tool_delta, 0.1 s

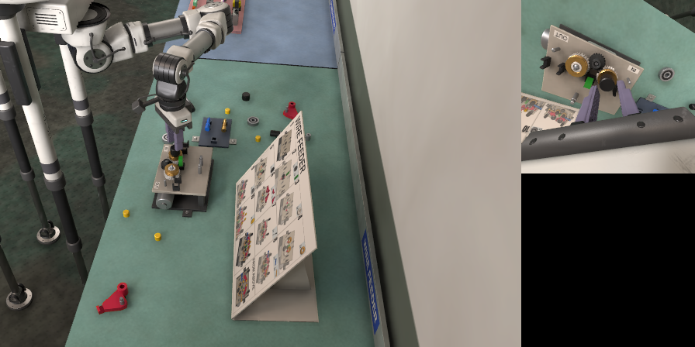R -167 893 1038, 0 100 0, -58 0 81, 30. Base. Camera 1016, 5 69 72, 100 -7 0

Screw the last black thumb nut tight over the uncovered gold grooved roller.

R478512490500500497510 B500500500
